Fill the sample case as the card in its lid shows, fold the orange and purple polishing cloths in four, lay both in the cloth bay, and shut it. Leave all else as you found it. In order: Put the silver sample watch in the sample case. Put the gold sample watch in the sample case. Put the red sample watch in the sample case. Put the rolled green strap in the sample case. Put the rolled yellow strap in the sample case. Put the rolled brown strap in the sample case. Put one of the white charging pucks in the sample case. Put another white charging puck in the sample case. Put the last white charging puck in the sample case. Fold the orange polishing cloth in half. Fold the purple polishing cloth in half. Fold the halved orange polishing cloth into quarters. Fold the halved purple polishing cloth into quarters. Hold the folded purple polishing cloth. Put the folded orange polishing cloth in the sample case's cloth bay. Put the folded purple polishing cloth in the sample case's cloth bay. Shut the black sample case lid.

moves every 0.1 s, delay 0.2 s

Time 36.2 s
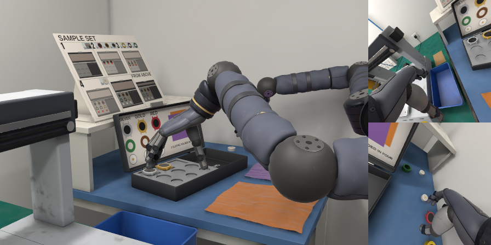C511 R560588618507600504450500587058t515510624i524584626m507584625r490541566l479539559e646526577 L495566462500600500597500477096t515512623i521394624m504394625r487393622l472396602e540543382

R513511520500512500500
R511510518500511500500
R508508514501508499500
R504504507501504499500
hold
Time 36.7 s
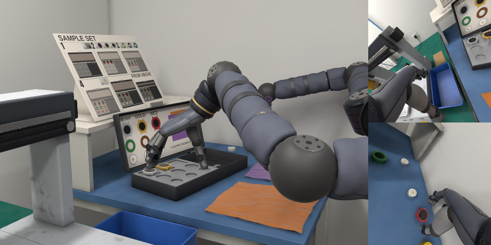C511 R566593629508600502469500595058t515510624i524584626m507584625r490541566l479539559e645526577 L495566462500600500597500477096t515512623i521394624m504394625r487393622l472396602e540543382

hold
hold
hold
R501504500
R501508500m500499500
R501511499
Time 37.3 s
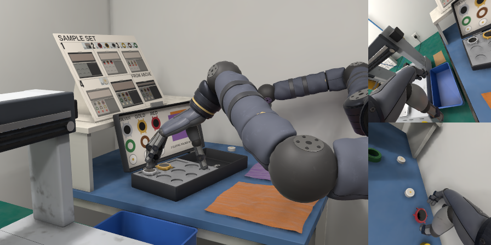C511 R567594629509600503471500596058t515510624i524584626m507584625r490541566l479539559e644526577 L495566462500600500597500477096t515512623i521394624m504394625r487393622l472396602e540543382

R501513499t500501500
R501513500500501500500i499499500
R501513500i499500500
R501512500i500499500
R501509500
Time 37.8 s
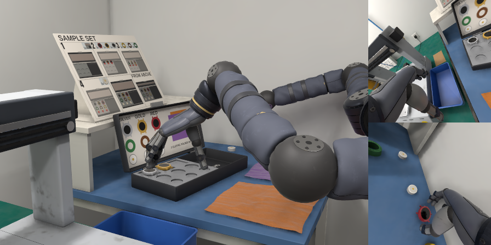C511 R567601629509600503471500596057t515511624i523583626m507583625r490541566l479539559e643527578 L495566462500600500597500477096t515512623i521394624m504394625r487393622l472396602e540543382

R500505500
hold
hold
Rt500504500i500496500m500496500
Rt500505500i500495500m500495500
Rt500505500i500495500m500495500
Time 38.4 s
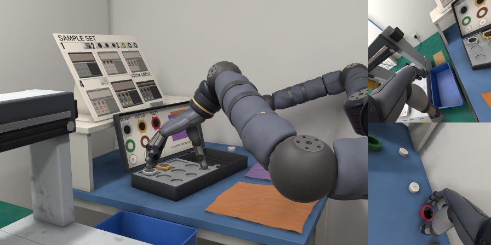C511 R567603629509600503471500596055t515512624i524582626m507582625r490541566l479539559e642527578 L495566462500600500597500477096t515512623i521394624m504394625r487393622l472396602e540543382

Rt500504500i500495500m500495500
Rt500504500i500494500m500495500
Rt500504500i500494500m500495500
Rt500504500i500494500m500495500
Rt500499500i500494500m500499500
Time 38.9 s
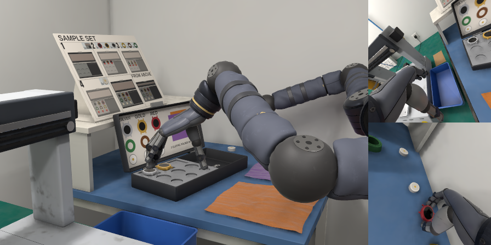C511 R567603629509600503471500596041t515518624i524574626m507574626r490541566l479539559e642527578 L495566462500600500597500477096t515512623i521394624m504394625r487393622l472396602e540543382

Rt500503499i500498499m500498499
Rt500509499i499497499m500496499r500500499l500500499
Rt501515497i499495498m500494498r500500497l501500497
Rt501511498i499496499m500496498
Rt501511498i499495499m500495498r500500497l501501497
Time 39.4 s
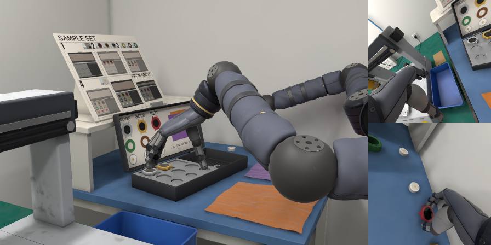C511 R567603629509600503471500596038t515519624i524571625m507572625r490541564l479539558e642527578 L495566462500600500597500477096t515512623i521394624m504394625r487393622l472396602e540543382

Rr500500497
Rl500500498
Rr500500497l500500498
hold
R500498500r500501497l500501498
R500488499
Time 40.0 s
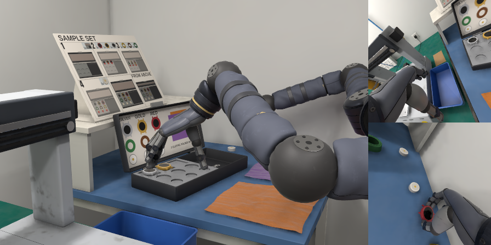C511 R567603629509600503471500596037t515520624i524572625m507572625r491540559l479540554e642527578 L495566462500600500597500477096t515512623i521394624m504394625r487393622l472396602e540543382

R500478498
R498476496500497500500r499501499l500501499
R497480495500493500500
R495484493500490500500
R493486491500488500500m499494499r500501499e509501497
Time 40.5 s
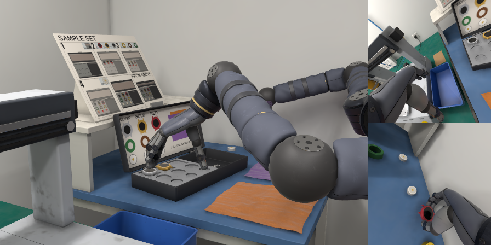C511 R566595628509600503467500594037t515520624i524572625m507572625r490542557l478541552e645526577 L495566462500600500597500477096t515512623i521394624m504394625r487393622l472396602e540543382

R491486488500486501500
R489486485500486500500
R486487482500485500500
R484488480499484500500
R482489479499484500500
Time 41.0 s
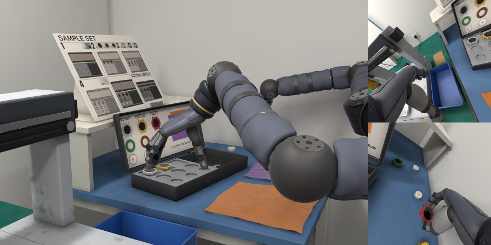C511 R561587621507600505445500583037t515520624i523572625m506572625r490543556l478542551e648525576 L495566462500600500597500477096t515512623i521394624m504394625r487393622l472396602e540543382

R480490477500483500500
R479491475500483500500
R479493474500482500500
R479495475500482501500
R480497476500482501500
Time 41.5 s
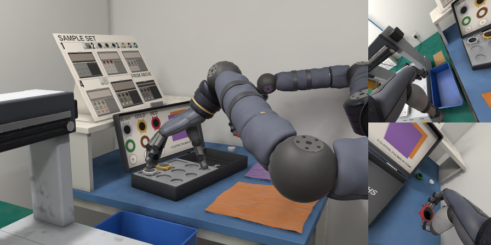C511 R550582609506600507421500562037t515520624i523572625m506572625r490543556l478542551e646526577 L495566462500600500597500477096t515512623i521394624m504394625r487393622l472396602e540543382

R480498477500481500500
R480499477500481500500
R481500477499481500500
R482500477499481500500
R481499477500481500500
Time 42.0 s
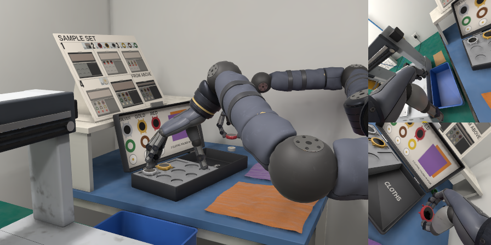C511 R539582596503600508405500531037t515520624i523572625m506572625r490543556l478542551e641529579 L495566462500600500597500477096t515512623i521394624m504394625r487393622l472396602e540543382

R481499477500481501500t500510499
R481500477500481501500
R481500477500482500500
R480500478500482500500
R480499478500482500500
